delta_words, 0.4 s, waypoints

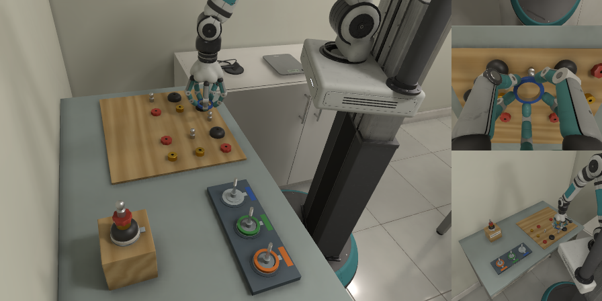R -20 584 957, 0 100 1, -55 0 -83, 51, tips 0 -30 146, 33 -10 146, 22 29 146, -20 27 146, -28 -9 146. Base. Camera 668, 5 64 77, 100 -8 0

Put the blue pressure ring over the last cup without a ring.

R right 37 up 16 near 144 tipaway 0 close 15t500507497i488504496m492490495r507492496l512504495 B500500500
